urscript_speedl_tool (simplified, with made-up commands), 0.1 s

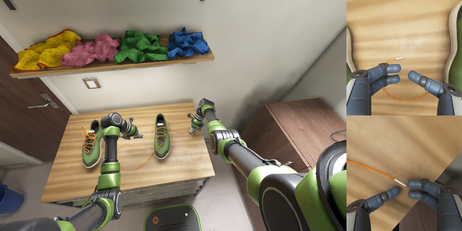R 157 900 539, 1 100 7, 66 -6 75, 14, tips 0 -17 129, 12 14 131, -12 14 131. L -252 800 426, -13 98 18, 99 14 -5, 13, tips 0 15 129, 12 -15 131, -12 -15 131. Base. Camera 1785, 0 80 60, 100 0 0

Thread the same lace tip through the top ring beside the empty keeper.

right: speedl(in_tool([-0.005, -0.083, -0.078, 0.08, 0.48, 0.30]), a=5)
right: rq_move(225)
right: set_thumb([0.000, 0.023, 0.008])
right: set_index([0.000, 0.000, 0.000])
right: set_middle([0.000, 0.000, 0.000])
left: speedl(in_tool([-0.043, -0.155, 0.133, -0.34, -0.34, 0.13]), a=5)
left: rq_move(228)
left: set_thumb([0.000, 0.000, 0.000])
left: set_index([0.000, 0.000, 0.000])
left: set_middle([0.000, 0.000, 0.000])
set_base([0.000, 0.000, 0.00])
